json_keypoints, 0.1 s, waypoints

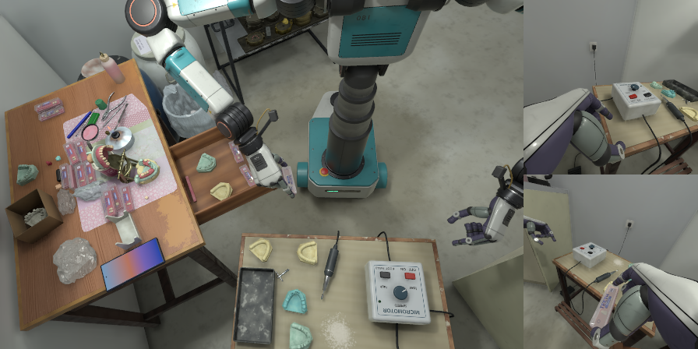R 368 -218 775, -11 44 -89, 96 26 1, 49, tips 15 1 123, 15 98 120, 7 33 70, -8 29 64, -17 31 57. L 479 222 698, 0 -70 -72, -100 0 0, 25, tips 15 -18 122, 15 -78 123, 7 -37 87, -9 -32 78, -18 -32 70. Camera 757 -163 1573, -45 -14 -88, -7 99 -12
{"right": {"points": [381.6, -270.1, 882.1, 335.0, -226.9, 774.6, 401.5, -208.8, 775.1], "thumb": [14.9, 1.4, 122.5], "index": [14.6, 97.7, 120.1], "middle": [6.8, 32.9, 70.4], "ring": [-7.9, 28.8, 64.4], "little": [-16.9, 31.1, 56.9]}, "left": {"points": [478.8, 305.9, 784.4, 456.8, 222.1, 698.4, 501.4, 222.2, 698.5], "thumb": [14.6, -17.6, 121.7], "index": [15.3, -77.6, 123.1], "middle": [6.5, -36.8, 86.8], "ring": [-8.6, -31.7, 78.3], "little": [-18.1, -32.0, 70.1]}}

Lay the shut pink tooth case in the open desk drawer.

{"right": {"points": [350.0, -332.5, 892.3, 308.9, -299.0, 781.2, 360.1, -280.0, 781.4], "thumb": [15.0, 14.3, 122.6], "index": [15.0, 85.4, 122.3], "middle": [6.8, 32.9, 70.8], "ring": [-8.3, 29.1, 63.3], "little": [-16.1, 31.2, 57.5]}, "left": {"points": [480.6, 305.9, 784.1, 457.1, 222.6, 697.9, 502.6, 222.2, 698.0], "thumb": [14.6, -17.5, 121.7], "index": [14.6, -78.4, 123.0], "ring": [-8.6, -31.6, 77.9], "little": [-17.8, -32.2, 70.6]}}
